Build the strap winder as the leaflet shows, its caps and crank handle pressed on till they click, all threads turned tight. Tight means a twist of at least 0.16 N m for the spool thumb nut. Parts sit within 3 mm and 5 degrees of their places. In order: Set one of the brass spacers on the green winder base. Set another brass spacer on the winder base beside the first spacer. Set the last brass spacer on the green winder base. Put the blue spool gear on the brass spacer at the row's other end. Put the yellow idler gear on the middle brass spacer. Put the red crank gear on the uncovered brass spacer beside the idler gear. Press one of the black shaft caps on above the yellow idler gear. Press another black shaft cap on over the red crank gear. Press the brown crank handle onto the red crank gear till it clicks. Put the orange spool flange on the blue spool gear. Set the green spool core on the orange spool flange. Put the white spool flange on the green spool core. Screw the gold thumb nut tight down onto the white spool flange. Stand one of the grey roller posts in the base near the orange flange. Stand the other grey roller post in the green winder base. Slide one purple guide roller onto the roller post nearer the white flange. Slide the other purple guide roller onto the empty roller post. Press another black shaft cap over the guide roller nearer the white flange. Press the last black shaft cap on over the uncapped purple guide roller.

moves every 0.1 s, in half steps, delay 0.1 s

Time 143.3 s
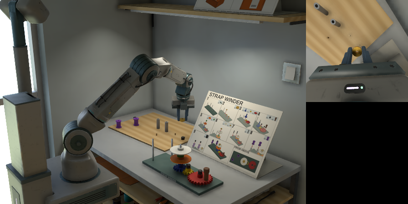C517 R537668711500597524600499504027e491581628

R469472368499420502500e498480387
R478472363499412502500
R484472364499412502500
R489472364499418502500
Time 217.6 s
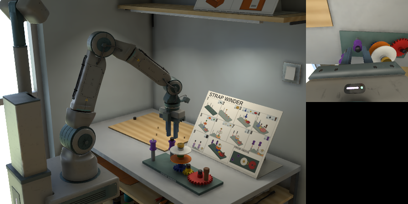C517 R520662644500600501572500430029e450555622

R463502613502490496500
R459512622504484495500
R456516623507482494500
R456518623509482495500
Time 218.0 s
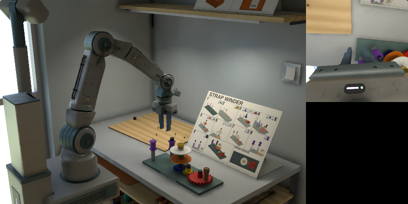C517 R514662664502600502576499435029e448555627

R455518625508484497500
R456518623506486496500
R458518624506486496500
R458518624506486496500e496528564
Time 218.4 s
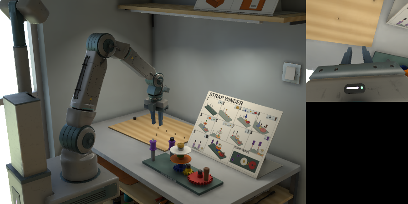C517 R504666694505600507584500445029e448559637

R458518624505488498500
R455520625505488498500
R456518623508486497500
R456518623508486497500
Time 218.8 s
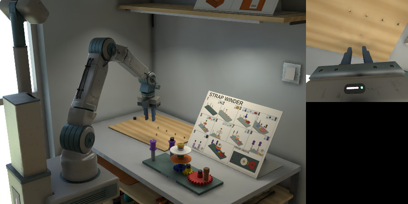C517 R495670720506599511588500453029e447565650

R456518623508486497500
R455520625505486498500
R458518624506486496500
R458518624508486497500
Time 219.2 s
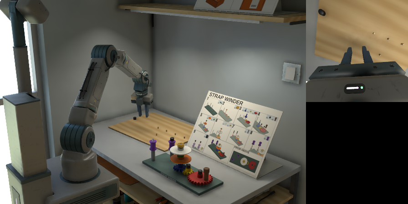C517 R486674747507599516593500463029e447575665

R458520619510482498500
R461520612510480498500
R466520601507486499500
R470522587
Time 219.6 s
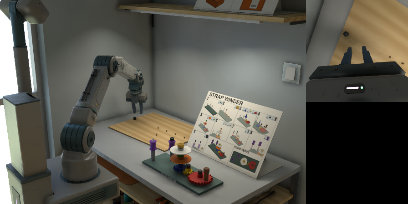C517 R478678771506597522597500475029e446589678

R478524565
R486524542
R493514521
hold
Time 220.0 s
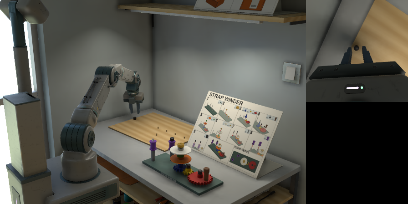C517 R473683784506597523597500476029e445604688

hold
hold
hold
R502514501
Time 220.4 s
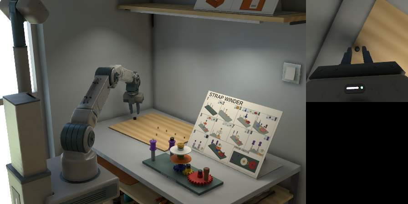C517 R473683784506597523597500476029e445605688

R502530501
R500540500
R498536499
R500520500
